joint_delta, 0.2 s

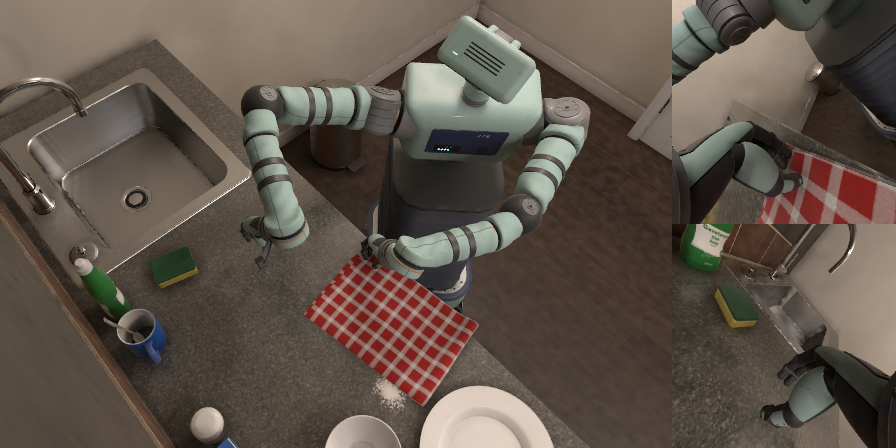R joints 135 93 -123 97 -146 148 -91, 441 -494 80, 0 0 -100, -64 -77 0, 38, tips 13 14 105, 17 65 106, 4 64 105. L joints 107 -1 -60 46 147 -101 -57, 434 -227 16, 7 -17 -98, 89 46 -2, 18, tips 13 -24 105, 17 -58 105, 4 -52 105. Torso joints 157. Camera 1025 -306 1159, -51 -1 -86, -5 100 2

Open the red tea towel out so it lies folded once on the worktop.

R500500500499500500500501t500500500i500500500m500500500 L500499499499498500499492t500496500i501505500m500505500
